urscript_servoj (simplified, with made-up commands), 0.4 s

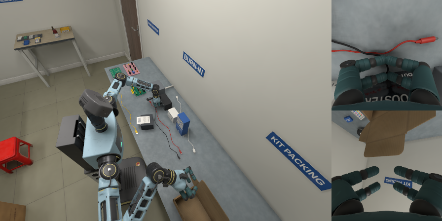R joints 72 91 -39 133 66 -86 -42, 462 -387 394, 77 -28 -57, 24 96 -14, 25, tips 19 -20 109, 19 20 109, -19 20 109, -19 -20 109. L joints 87 78 -108 94 88 -69 -70, 433 442 30, 0 0 -100, -6 100 0, 0, tips 19 3 109, 19 -6 110, -19 -6 107, -19 7 109. Torso joints 684. Base. Camera 279 -507 1146, 16 61 -78, 97 -23 2
right: servoj([1.2648, 1.5951, -0.6859, 2.3270, 1.1433, -1.5018, -0.7307])
right: rq_move(199)
right: set_thumb([0.019, -0.020, 0.109])
right: set_index([0.019, 0.020, 0.109])
right: set_middle([-0.019, 0.020, 0.109])
right: set_ring([-0.019, -0.020, 0.109])
left: servoj([1.5123, 1.3565, -1.8774, 1.6434, 1.5290, -1.2097, -1.2181])
left: rq_move(255)
left: set_thumb([0.019, 0.003, 0.109])
left: set_index([0.019, -0.006, 0.110])
left: set_middle([-0.019, -0.006, 0.107])
left: set_ring([-0.019, 0.007, 0.109])
set_torso([0.684])
set_base([0.000, 0.000, 0.0000])

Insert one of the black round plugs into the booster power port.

right: servoj([1.2626, 1.5851, -0.6876, 2.3212, 1.1362, -1.5058, -0.7320])
right: rq_move(198)
right: set_thumb([0.019, -0.020, 0.108])
right: set_ring([-0.019, -0.021, 0.109])
left: servoj([1.5106, 1.3224, -1.8716, 1.5974, 1.5456, -1.2159, -1.2420])
left: rq_move(254)
left: set_thumb([0.019, -0.008, 0.099])
left: set_index([0.019, 0.012, 0.092])
left: set_middle([-0.019, 0.007, 0.095])
left: set_ring([-0.019, -0.008, 0.094])
set_base([0.000, 0.000, -0.0004])
